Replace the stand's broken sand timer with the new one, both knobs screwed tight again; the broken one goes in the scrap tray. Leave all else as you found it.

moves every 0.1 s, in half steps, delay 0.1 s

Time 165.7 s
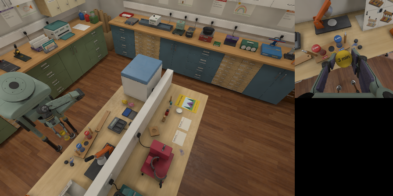C550 R324788392542581459431500428042e332777491

hold
hold
R502500501
R513500500500504500500
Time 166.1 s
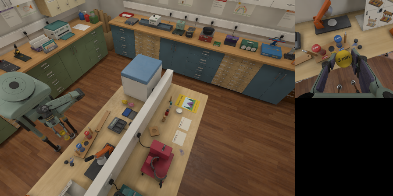C550 R323788392542581459430500428042e331777491

R528500499500510500500
R552502498500520500500
R573508497500526500500
R588518498500532500500
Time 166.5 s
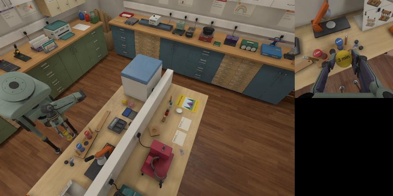C550 R332788392537581455423500436042e334783492

R592528499499534497500
R585542499499536497500
R575558498501536498500
R556572497501534498500
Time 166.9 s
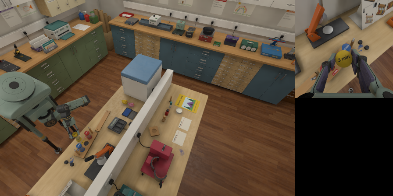C550 R350795391525581447409500458042e338803492

R539580499500530500500
R519568500500522500500e494578498
R508552501501514498500
R500534500
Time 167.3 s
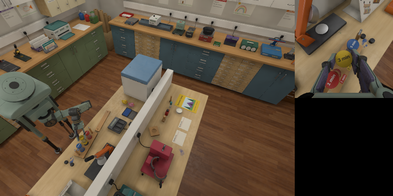C550 R357810391514581443403500476042e338821491

R500516500500502500500
hold
hold
R500500500
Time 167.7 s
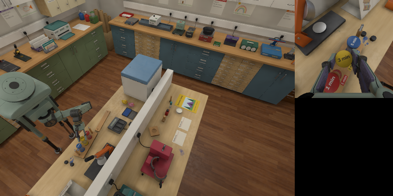C550 R357814391513581443402500478042e338826491

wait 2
R499500502
R501500503
R501504503
R499508502
R500510500
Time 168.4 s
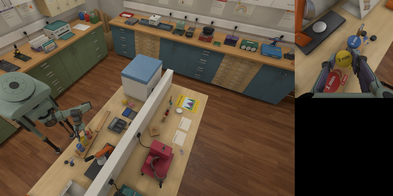C550 R357814391513581443402500478042e337826491

R500510500
R500500500
hold
hold
